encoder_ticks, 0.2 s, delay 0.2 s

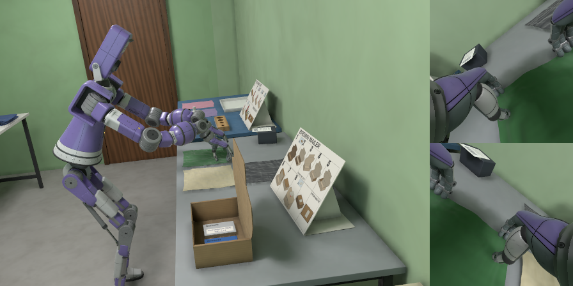R joints 74 18 -53 67 23 -63 42, 655 -100 19, 0 0 -100, 100 -2 0, 40, tips 15 19 124, 21 74 126, 4 74 125, -12 75 122. L joints 71 10 -42 64 15 -64 34, 661 80 18, 0 0 -100, -100 1 0, 40, tips 15 -20 125, 21 -74 125, 4 -74 125, -13 -75 122. Torso joints 444. Base. Camera 483 -2033 779, 7 94 -33, 99 -10 -9
2893,2247,1442,2807,2308,1331,2529,40,15,19,124,21,74,126,4,74,125,-12,75,122,2851,2166,1570,2771,2224,1322,2433,40,15,-20,125,21,-74,125,4,-74,125,-13,-75,122,444,0,0,2048

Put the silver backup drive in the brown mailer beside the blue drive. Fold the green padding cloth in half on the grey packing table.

2892,2245,1442,2800,2307,1337,2527,41,15,19,124,21,74,126,4,74,125,-12,75,122,2850,2164,1569,2763,2222,1329,2432,40,15,-20,125,21,-75,125,4,-74,125,-13,-75,122,444,0,0,2048
